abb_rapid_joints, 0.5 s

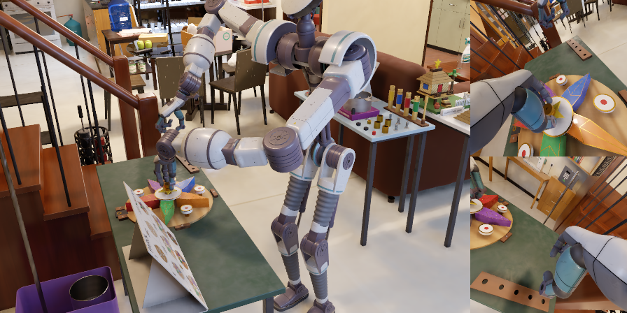R joints 46 110 -75 133 24 -36 88, 380 -541 965, 0 1 -100, 95 -31 0, 23, tips 24 28 133, 25 89 135, 8 55 93. L joints 79 13 -87 83 87 -53 -32, 606 -222 902, -1 2 -100, 9 100 2, 33, tips 21 -32 154, 30 -85 154, 5 -85 155. Torso joints 547. Camera 1435 1262 1819, -56 -70 -43, -77 64 -3
T_ROB_R: MoveAbsJ [46.0,109.7,-74.7,133.2,23.7,-36.2,88.3], vmax, fine, tool0;
T_ROB_R: g_MoveTo 23.3;
T_ROB_R: Set_thumb [23.8,28.0,133.3];
T_ROB_R: Set_index [24.8,88.8,135.5];
T_ROB_R: Set_middle [8.3,54.5,92.6];
T_ROB_L: MoveAbsJ [78.9,13.5,-87.1,83.2,86.8,-53.3,-31.7], vmax, fine, tool0;
T_ROB_L: g_MoveTo 32.9;
T_ROB_L: Set_thumb [21.4,-31.6,153.6];
T_ROB_L: Set_index [30.1,-85.1,154.5];
T_ROB_L: Set_middle [5.4,-84.8,154.8];
Set_torso [547.4];

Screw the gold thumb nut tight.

T_ROB_R: MoveAbsJ [46.0,109.7,-74.6,133.2,23.8,-36.2,88.3], vmax, fine, tool0;
T_ROB_R: g_MoveTo 23.1;
T_ROB_R: Set_thumb [23.8,27.7,133.3];
T_ROB_R: Set_index [24.5,88.8,135.4];
T_ROB_R: Set_middle [8.1,54.7,91.9];
T_ROB_L: MoveAbsJ [77.4,16.2,-89.1,95.4,50.1,-53.0,28.3], vmax, fine, tool0;
T_ROB_L: Set_thumb [21.5,-31.6,153.6];
T_ROB_L: Set_middle [5.4,-84.7,154.8];
